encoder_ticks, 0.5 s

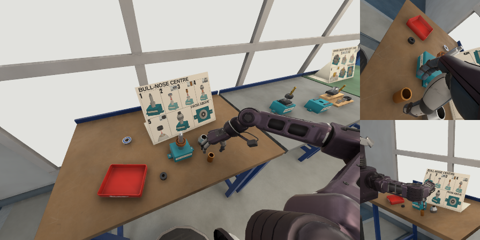R joints 105 90 -115 121 112 -54 -50, 354 -269 84, 0 0 -100, 34 94 0, 58, tips 13 4 104, 21 75 105, 6 74 105, -8 34 51, -18 34 46. Torso joints 619. Base. Camera 128 -33 527, 69 -26 -67, -36 -93 0
3245,3072,735,3422,3327,1430,1481,58,13,4,104,21,75,105,6,74,105,-8,34,51,-18,34,46,619,0,0,2048

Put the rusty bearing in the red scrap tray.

3323,2973,870,3413,3383,1317,1648,59,13,4,105,20,75,105,6,75,105,-8,34,54,-17,33,49,619,0,0,2048
